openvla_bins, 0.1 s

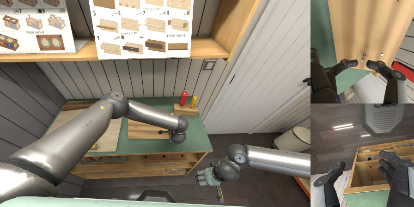R 287 424 622, 0 68 73, -100 -3 2, 84, tips 0 -52 145, 23 49 146, 0 50 147, -23 50 147. L 121 169 774, 5 7 100, -2 -100 7, 18, tips 0 19 129, 23 -102 129, 0 -17 131, -23 -101 131. Base. Head 2 47. Camera 1643, 0 -68 -73

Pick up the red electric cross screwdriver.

128 128 128 128 128 128 170 128 128 128 128 128 128 128 128 128 128 128 128 129 129 127 128 128 128 35 128 128 128 128 128 128 128 128 128 128 128 128 128 128 128 128 128
